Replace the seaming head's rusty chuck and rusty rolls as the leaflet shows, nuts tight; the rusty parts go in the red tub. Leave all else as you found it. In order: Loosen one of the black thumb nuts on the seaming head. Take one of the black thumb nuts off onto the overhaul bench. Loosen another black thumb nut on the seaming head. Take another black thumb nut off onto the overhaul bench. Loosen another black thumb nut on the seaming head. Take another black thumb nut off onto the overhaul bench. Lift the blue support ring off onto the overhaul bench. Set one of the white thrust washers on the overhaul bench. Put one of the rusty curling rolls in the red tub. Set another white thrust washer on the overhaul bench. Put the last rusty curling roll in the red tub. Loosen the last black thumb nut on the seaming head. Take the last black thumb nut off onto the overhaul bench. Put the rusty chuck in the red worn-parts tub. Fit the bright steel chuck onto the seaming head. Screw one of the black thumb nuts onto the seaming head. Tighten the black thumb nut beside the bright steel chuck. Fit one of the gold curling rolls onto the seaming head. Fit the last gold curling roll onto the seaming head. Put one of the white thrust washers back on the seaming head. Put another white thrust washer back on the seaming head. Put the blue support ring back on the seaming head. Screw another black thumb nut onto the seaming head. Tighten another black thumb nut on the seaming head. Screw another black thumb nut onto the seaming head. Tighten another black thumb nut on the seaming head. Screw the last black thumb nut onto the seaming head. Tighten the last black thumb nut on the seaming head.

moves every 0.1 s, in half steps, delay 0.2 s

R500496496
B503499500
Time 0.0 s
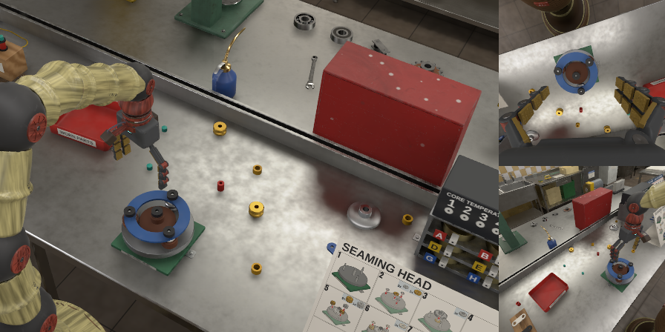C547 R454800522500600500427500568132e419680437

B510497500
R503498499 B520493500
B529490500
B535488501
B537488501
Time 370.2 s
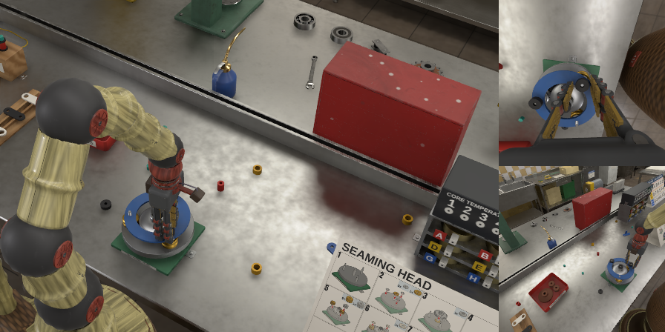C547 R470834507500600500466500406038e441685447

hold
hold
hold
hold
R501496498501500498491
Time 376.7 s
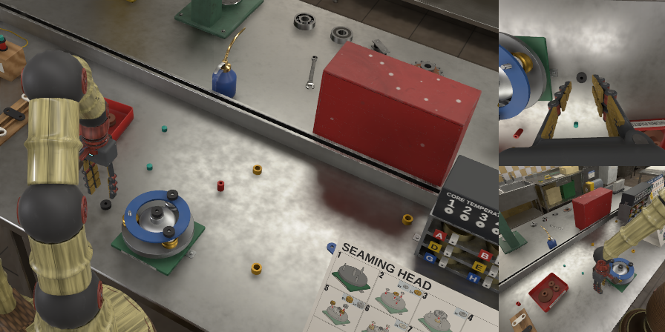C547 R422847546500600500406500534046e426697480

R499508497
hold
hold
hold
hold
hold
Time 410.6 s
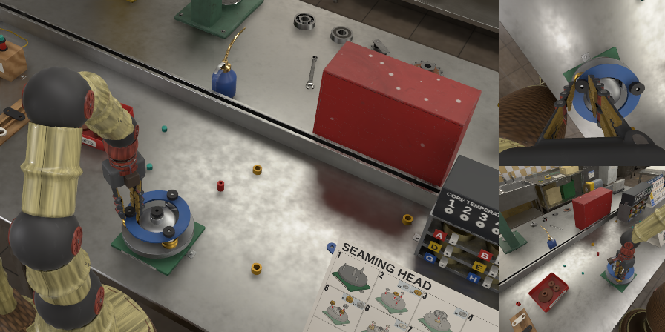C547 R443835521500600500587500549028e434686455

R498488495
hold
hold
R497488492500504500523
hold
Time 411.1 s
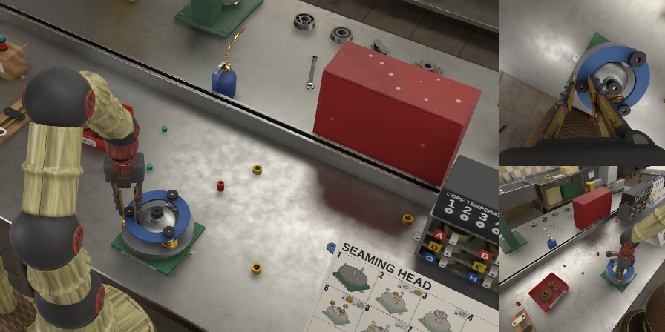C547 R443835522500600500600500508027e434686454

hold
hold
hold
hold
hold
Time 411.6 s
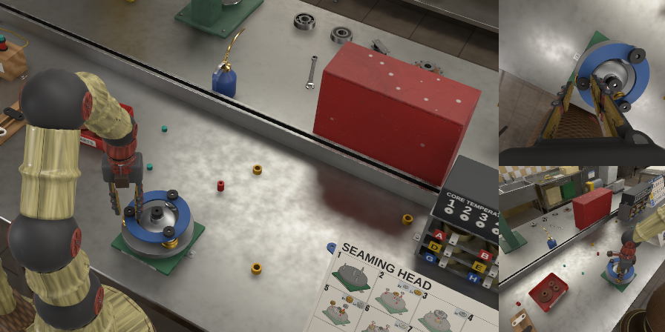C547 R443833521500600500600500506042e433685453

hold
R501492496
R500474496502494501500
R499450497502486501500
R501420498500466500500
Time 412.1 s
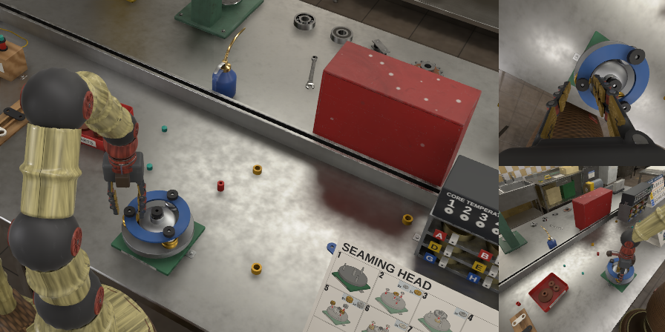C547 R443833522500600500600500506050e434685454

R501400498500448500500
R501386498500434500500
R500384496500430500500
R498390488498428499500
R496406477498430499500
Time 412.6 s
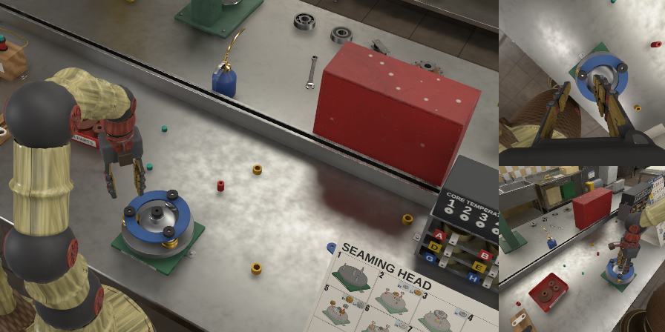C547 R443809521500600501587499549050e431679436

R495440464497444501500
R495474457499462502500
R495496468499480502500
hold
R499498497498498499500
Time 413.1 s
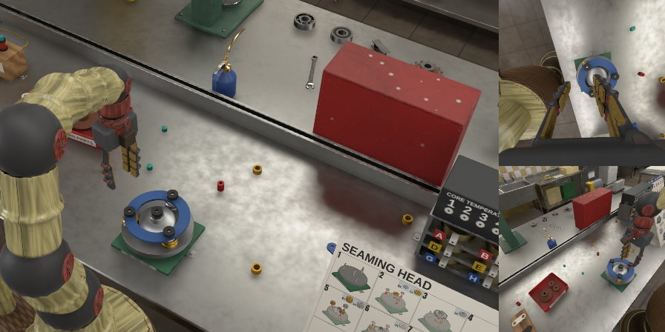C547 R442796514500600501560499580050e429678423

hold
hold
hold
hold
hold
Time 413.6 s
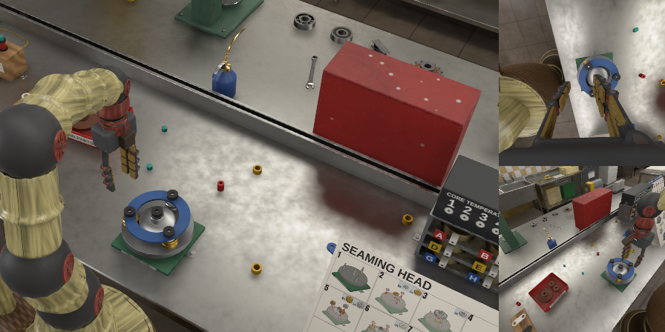C547 R442796514500600500559500580050e430678423

hold
hold
hold
hold
hold
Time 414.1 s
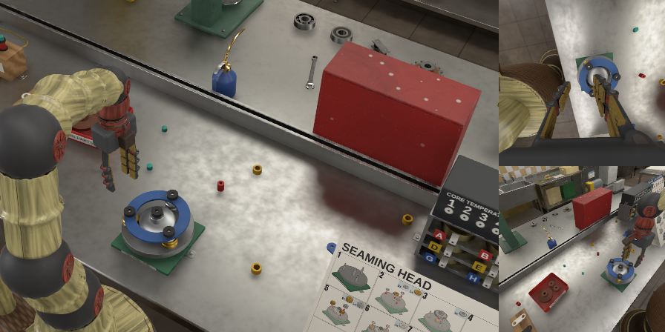C547 R442796514500600500559500580050e430678423

hold
hold
hold
hold
hold
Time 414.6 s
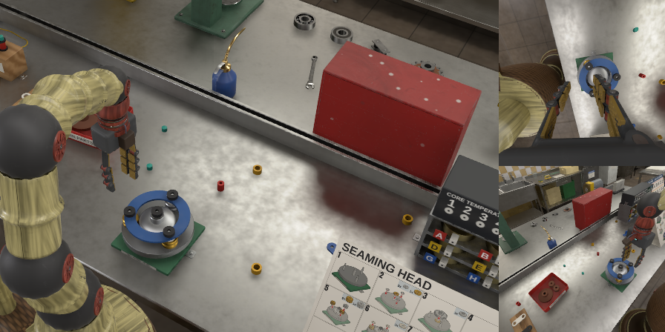C547 R442796514500600500559500580050e430678423

done
